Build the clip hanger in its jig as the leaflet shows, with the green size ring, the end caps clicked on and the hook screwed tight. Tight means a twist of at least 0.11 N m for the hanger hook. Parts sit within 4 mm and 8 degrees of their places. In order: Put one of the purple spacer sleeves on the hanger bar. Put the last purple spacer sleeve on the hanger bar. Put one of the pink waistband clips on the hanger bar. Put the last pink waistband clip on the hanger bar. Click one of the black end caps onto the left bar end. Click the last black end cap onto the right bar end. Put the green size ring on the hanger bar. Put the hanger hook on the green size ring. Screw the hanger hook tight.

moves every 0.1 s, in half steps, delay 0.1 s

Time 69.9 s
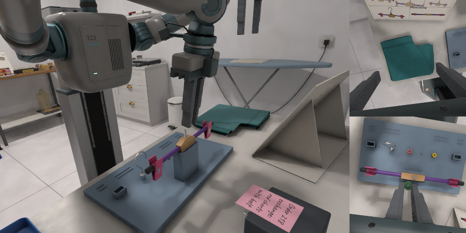C521 R506548378487599510559500580016e435459354 L572498476500600500435500424128e554456556

R493524521
R496526511
R496516503
hold
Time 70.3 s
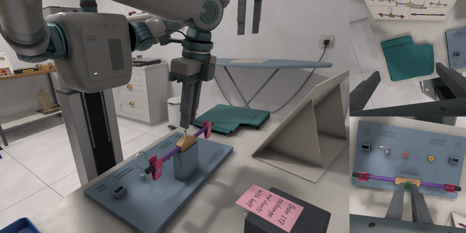C521 R505551382486599510559500580016e435459354 L572498476500600500435500424128e554456556

hold
R496500501
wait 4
R498502498
R498506498500500502500
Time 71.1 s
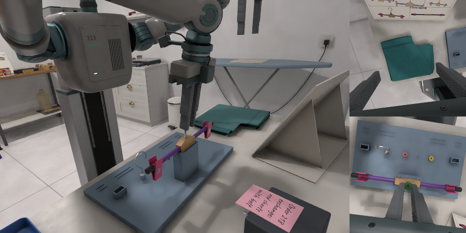C521 R505553382486599510559500580016e436460354 L572498476500600500435500424128e554456556

R498512498
R498512498
R498512498
R498512500
